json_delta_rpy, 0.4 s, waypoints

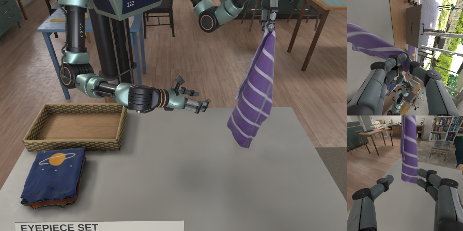R 510 -140 335, 40 85 -34, 91 -42 0, 48, tips 0 -33 146, 12 32 147, -12 32 147. L 620 85 551, 41 -66 -63, 34 -53 78, 0, tips 0 7 147, 12 -5 148, -12 -4 147. Base. Camera 872 -749 872, -47 59 -66, 78 62 0

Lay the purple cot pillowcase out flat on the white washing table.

{"right": {"position": {"x": 6.9, "y": 17.0, "z": -5.6}, "rotation": {"roll": 2.5, "pitch": -0.9, "yaw": -0.5}, "grip": 0.30, "thumb": {"thumb_x": 0.0, "thumb_y": 6.0, "thumb_z": -1.0}, "index": {"index_x": 0.0, "index_y": -5.0, "index_z": -1.0}, "middle": {"middle_x": 0.0, "middle_y": -4.9, "middle_z": -1.0}}, "left": {"position": {"x": -0.2, "y": 0.6, "z": 0.3}, "thumb": {"thumb_x": 0.0, "thumb_y": -8.9, "thumb_z": -3.2}, "index": {"index_x": 0.0, "index_y": 8.0, "index_z": -3.1}, "middle": {"middle_x": 0.0, "middle_y": 5.8, "middle_z": -1.6}}, "base": {"forward": 0.1, "left": 0.1, "turn_left": 0.0}}
